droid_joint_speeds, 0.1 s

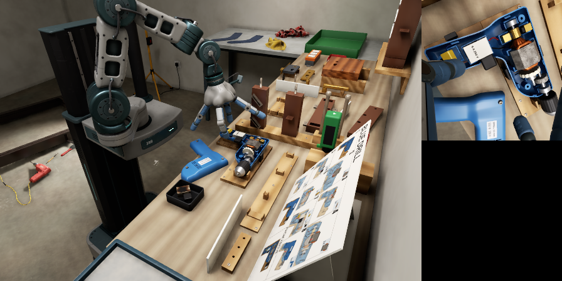R joints 51 -113 8 120 14 40 114, 391 164 118, 24 7 -97, 47 -88 5, 95, tips 0 -57 158, 124 0 138, 0 57 158, -124 0 138. Torso joints 575. Base. Camera 884 -537 624, -53 65 -55, 79 62 -3

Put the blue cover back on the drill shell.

[0.12, 0.22, -0.12, 0.21, -0.27, 0.14, -0.98, 0.40, 0.000, 0.000, 0.000, 0.000, 0.000, 0.000, 0.000, 0.000, 0.000, 0.000, 0.000, 0.000, 0.000, 0.000, 0.000, 0.00]
